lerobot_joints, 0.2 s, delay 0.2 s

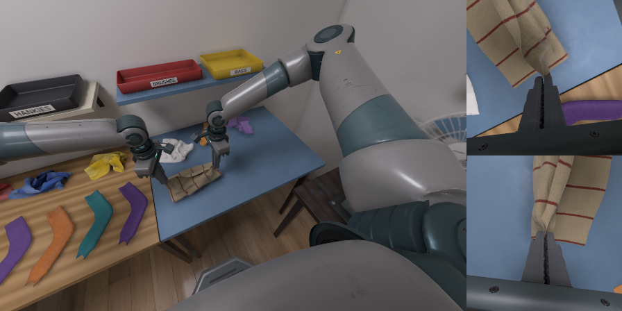R joints 104 30 -124 112 94 -55 -19, 544 -120 93, -1 11 -99, 99 11 0, 3. L joints 94 28 -107 111 87 -74 -25, 541 99 107, 1 0 -100, -95 31 -1, 2. Torso joints 706. Base. Head -23 49. Camera 128 -30 648, 60 -25 -76, -38 -92 0
{"right_j1.pos": 104.0, "right_j2.pos": 29.8, "right_j3.pos": -124.0, "right_j4.pos": 112.0, "right_j5.pos": 93.5, "right_j6.pos": -54.8, "right_j7.pos": -19.1, "right_grip.pos": 2, "left_j1.pos": 94.2, "left_j2.pos": 28.4, "left_j3.pos": -107.4, "left_j4.pos": 111.4, "left_j5.pos": 87.1, "left_j6.pos": -74.3, "left_j7.pos": -25.1, "left_grip.pos": 1, "t1.pos": 706.2, "forward.pos": 0.0, "left.pos": 0.0, "turn_left.pos": 0.0, "pan.pos": -22.6, "tilt.pos": 49.1}

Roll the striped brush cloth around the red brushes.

{"right_j1.pos": 105.8, "right_j2.pos": 29.5, "right_j3.pos": -124.4, "right_j4.pos": 116.8, "right_j5.pos": 92.1, "right_j6.pos": -56.9, "right_j7.pos": -14.0, "right_grip.pos": 0, "left_j1.pos": 94.7, "left_j2.pos": 29.5, "left_j3.pos": -106.8, "left_j4.pos": 119.0, "left_j5.pos": 86.3, "left_j6.pos": -75.5, "left_j7.pos": -10.9, "left_grip.pos": 0, "t1.pos": 706.1, "forward.pos": 0.0, "left.pos": 0.0, "turn_left.pos": 0.0, "pan.pos": -22.6, "tilt.pos": 49.2}
